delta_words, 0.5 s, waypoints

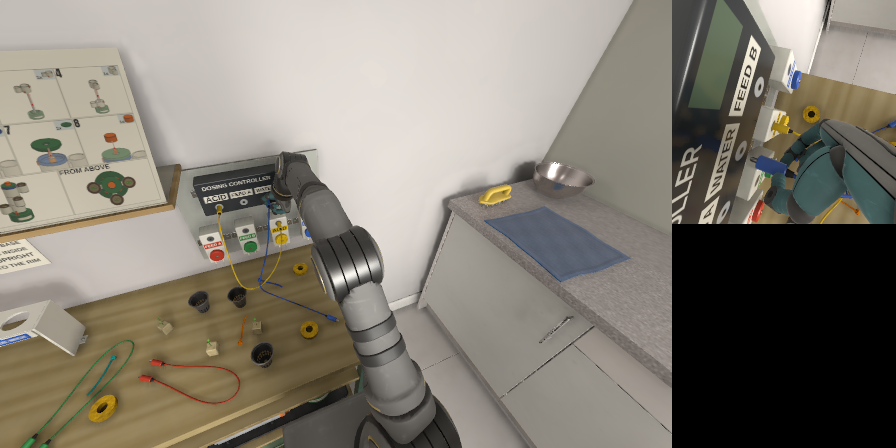R -207 442 607, -85 44 29, 49 86 13, 2, tips 14 28 90, 15 48 92, 6 38 53. Base. Head -20 40. Camera 744, 0 64 77, 100 0 0

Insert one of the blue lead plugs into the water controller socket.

R left 4 away 16 tipnear 1 cw 1 close 2t503517491i504484489m500500500 B500499500
